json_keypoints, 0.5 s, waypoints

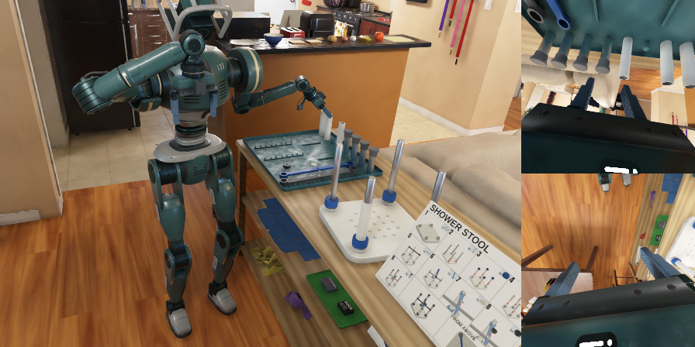R 377 -178 478, 0 0 -100, 0 100 0, 110. L 61 708 222, 32 62 -72, -89 46 0, 49. Base. Camera 1397 -696 909, -70 53 -48, 58 81 4
{"right": {"points": [376.9, -177.8, 598.2, 376.9, -242.8, 478.1, 376.9, -112.8, 478.2]}, "left": {"points": [23.0, 633.5, 308.4, 30.7, 723.4, 222.0, 91.9, 692.0, 222.3]}, "base": [0.0, 0.0, 0.000]}

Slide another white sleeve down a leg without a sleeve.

{"right": {"points": [376.8, -177.8, 598.2, 376.8, -242.8, 478.2, 376.8, -112.8, 478.2]}, "left": {"points": [-138.9, 718.8, 259.0, -147.5, 809.2, 173.4, -81.7, 789.2, 173.3]}, "base": [0.0, -0.1, 0.000]}
